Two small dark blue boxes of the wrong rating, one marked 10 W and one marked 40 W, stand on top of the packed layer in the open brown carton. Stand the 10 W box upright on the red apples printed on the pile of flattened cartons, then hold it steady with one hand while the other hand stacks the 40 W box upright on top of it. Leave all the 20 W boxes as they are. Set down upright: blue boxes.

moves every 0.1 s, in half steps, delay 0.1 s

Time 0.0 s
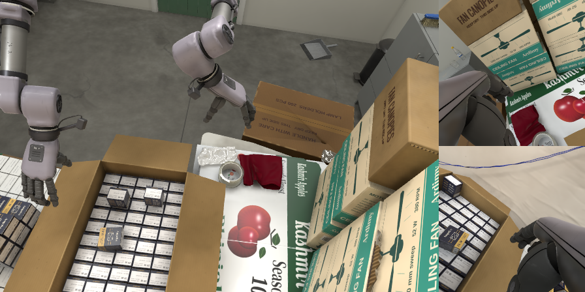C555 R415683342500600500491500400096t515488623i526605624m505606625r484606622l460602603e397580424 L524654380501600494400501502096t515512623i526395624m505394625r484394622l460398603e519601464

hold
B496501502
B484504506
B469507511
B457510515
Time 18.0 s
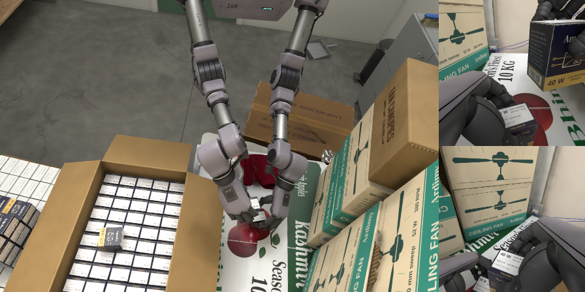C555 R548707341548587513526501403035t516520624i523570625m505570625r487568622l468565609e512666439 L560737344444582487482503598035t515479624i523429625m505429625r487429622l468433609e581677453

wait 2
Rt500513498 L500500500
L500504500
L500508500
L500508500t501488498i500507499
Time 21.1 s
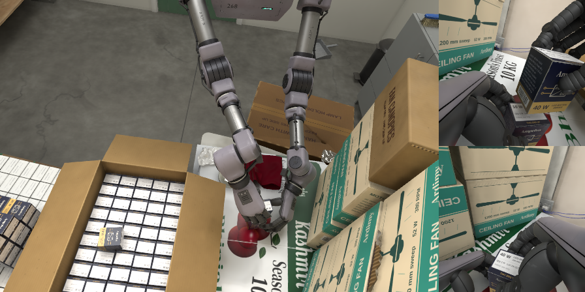C555 R560716343548587514526501403035t515520624i523570626m505569625r487568622l468565609e518664440 L564740344423562484479500598038t515480625i523427626m505426625r487427622l466427609e592678450

R502512501 L500502500t500493499i500504499
R500508500 Lt500488498i500505498m500501499
Lt500487497i500506498m500502499
Lt501487497i499507498m500504499r500502499
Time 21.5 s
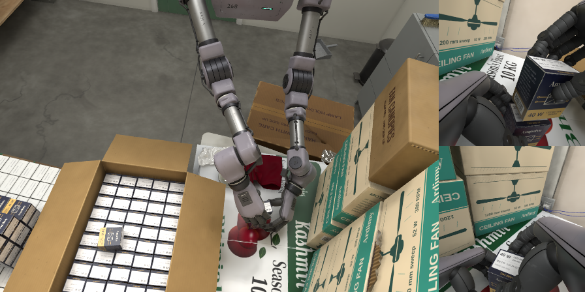C555 R560719344548587513526501403035t515520624i523570626m505569625r487568622l468565609e518664439 L564740344423562484479500598036t515479625i523429626m505427625r487432622l468433609e593677450

Ll500502500
R500500500
R500504500 Lr500501500
R501512498500502500500
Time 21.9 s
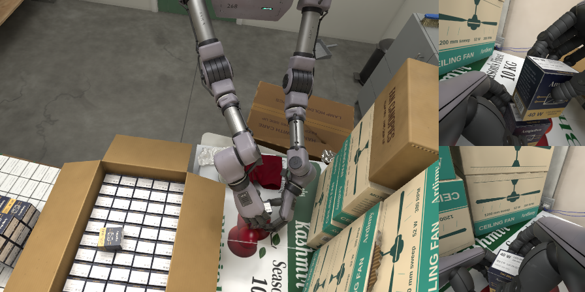C555 R560719343548587513526501403035t515520624i523570626m505569625r487568622l468565609e518664439 L564740344423562484479500598036t516479624i523429625m505428625r487432621l468434609e593677450

R499516497
R499514497
R501510498
R500508500
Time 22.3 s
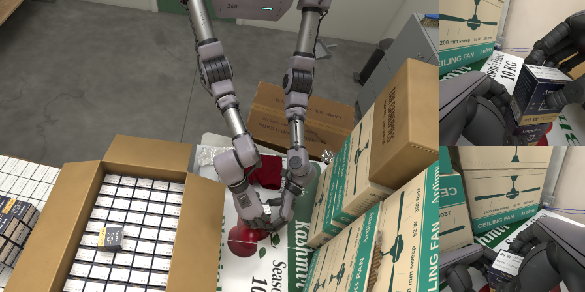C555 R560721343548587513525501403035t515520624i523570626m505569625r487568622l468565609e517663438 L564740344423562484479500598035t516479624i523429625m505428625r487432622l468434609e593677450

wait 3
R502502501
hold
Rt500506499i500497499m500498499r500499499
Rt500501500i500501500m500500501r500500501
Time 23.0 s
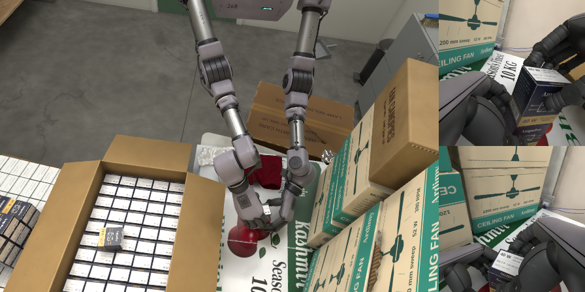C555 R560722343548587513525501403035t515520624i523570626m505569625r487568622l468565609e517662438 L564740344423562484479500598035t516479624i523429625m505428625r487432622l468434609e592677450

Rt500499500m500501500r500501500l500501500
Ri500501500m500501500r500501500
Ri500501500m500501500r500501500l500502500
Rt500499500i500501500m500502500r500502500l500502500
Rt500496500i500504500m500504500r500504500l499504500
hold
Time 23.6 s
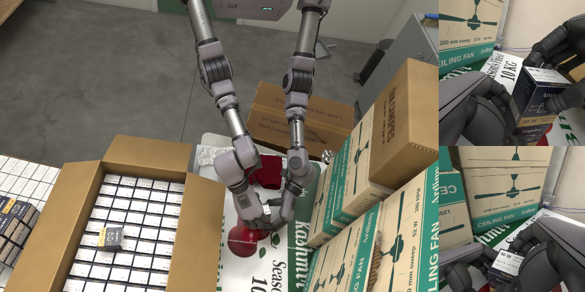C555 R560722343548587513525501403040t515517625i523572626m505572625r487571622l468567609e517662438 L564740344423562484479500598035t516479624i523429625m505428625r487432622l468434609e593677450

Rt500499500i500504500m500503500r500504500l499504500
Rt500502500m500502500r500504500l499506500
R496486499t499500500i500503500m500504500r500505500l498509500 Lt500494499i500504499m500502499
R491462499t500496500i501506500m500507500r499507500l498510500 Lt500499500i500501500m500501500r500501500
